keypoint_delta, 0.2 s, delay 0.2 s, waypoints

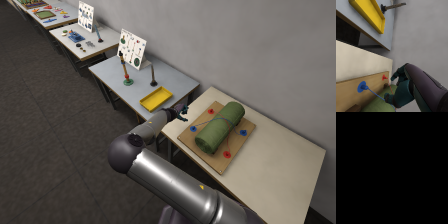R 114 719 531, 71 70 1, 0 -1 100, 23, tips 15 20 124, 15 74 126, 6 43 74, -10 41 66, -21 40 59. Base. Camera 895, 0 79 62, 100 0 0

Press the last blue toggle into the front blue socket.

done
